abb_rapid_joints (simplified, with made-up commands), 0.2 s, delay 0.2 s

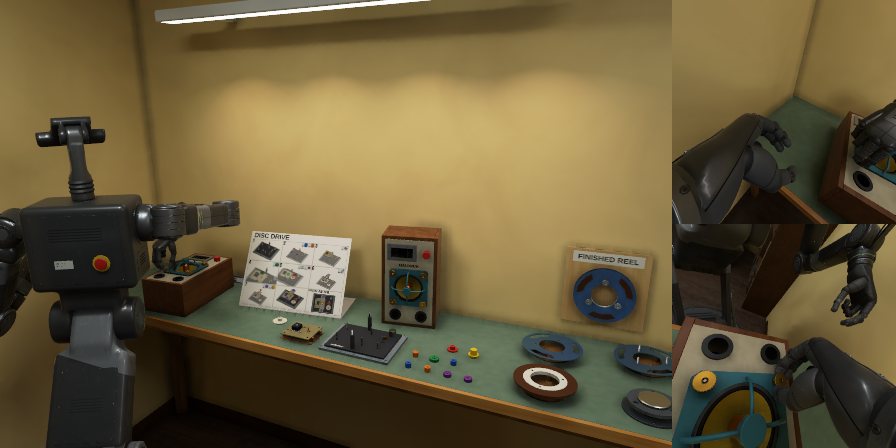R joints 80 27 -91 70 120 -78 -88, 467 -81 155, 1 0 -100, -57 82 -1, 14, tips 15 32 124, 24 61 126, 6 62 125, -10 40 64, -21 39 58. L joints 5 24 -10 138 25 -79 67, 404 132 221, 24 -66 -71, -94 -35 0, 29, tips 15 -25 124, 24 -68 125, 6 -69 126, -10 -40 66, -21 -39 60. Torso joints 369. Base. Camera -1505 -610 836, 96 -7 -26, -8 -100 -2
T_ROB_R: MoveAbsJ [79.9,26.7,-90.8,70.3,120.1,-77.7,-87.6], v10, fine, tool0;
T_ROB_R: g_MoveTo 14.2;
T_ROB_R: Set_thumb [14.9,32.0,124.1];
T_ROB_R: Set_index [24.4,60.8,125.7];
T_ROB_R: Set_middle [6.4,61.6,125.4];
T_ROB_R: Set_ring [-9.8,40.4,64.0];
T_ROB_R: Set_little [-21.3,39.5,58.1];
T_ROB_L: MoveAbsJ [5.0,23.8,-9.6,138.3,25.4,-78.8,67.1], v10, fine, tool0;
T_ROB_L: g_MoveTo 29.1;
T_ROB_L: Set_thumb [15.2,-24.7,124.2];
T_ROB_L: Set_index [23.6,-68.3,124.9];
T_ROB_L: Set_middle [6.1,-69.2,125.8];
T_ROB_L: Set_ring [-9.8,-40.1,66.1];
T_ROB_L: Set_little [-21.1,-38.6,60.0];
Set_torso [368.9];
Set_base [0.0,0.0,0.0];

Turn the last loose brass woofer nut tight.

T_ROB_R: MoveAbsJ [85.9,39.2,-101.7,92.9,108.0,-43.7,-38.0], v500, fine, tool0;
T_ROB_R: g_MoveTo 0.2;
T_ROB_R: Set_thumb [16.1,46.4,119.7];
T_ROB_R: Set_index [22.2,52.1,122.8];
T_ROB_R: Set_middle [6.2,53.9,121.8];
T_ROB_R: Set_ring [-9.8,40.4,61.0];
T_ROB_R: Set_little [-20.7,39.5,54.7];
T_ROB_L: MoveAbsJ [5.1,23.8,-9.6,138.3,25.4,-78.8,67.1], v10, fine, tool0;
T_ROB_L: g_MoveTo 29.2;
T_ROB_L: Set_thumb [15.2,-24.1,124.2];
T_ROB_L: Set_ring [-9.8,-40.2,65.5];
T_ROB_L: Set_little [-20.8,-38.6,60.0];
Set_base [0.1,0.0,0.0];
